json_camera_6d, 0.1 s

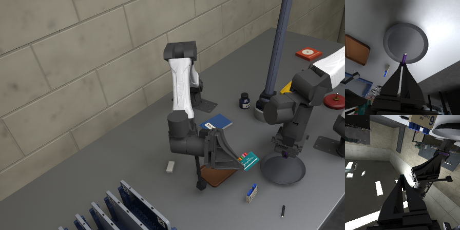R 183 139 842, 93 8 -37, 37 -25 89, 9. L 338 117 929, -8 86 50, 87 31 -39, 6. Camera 792, -14 -77 -62
{"right": {"position": [0.183, 0.139, 0.842], "rotation": [0.018, 0.963, 0.268, 0.375, -0.255, 0.891], "gripper": 0.009}, "left": {"position": [0.338, 0.117, 0.929], "rotation": [0.492, -0.396, 0.775, 0.867, 0.309, -0.391], "gripper": 0.006}}

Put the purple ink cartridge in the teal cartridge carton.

{"right": {"position": [0.183, 0.139, 0.842], "rotation": [0.019, 0.963, 0.268, 0.374, -0.255, 0.892], "gripper": 0.007}, "left": {"position": [0.312, 0.107, 0.912], "rotation": [0.704, -0.227, 0.673, 0.677, 0.500, -0.539], "gripper": 0.003}}
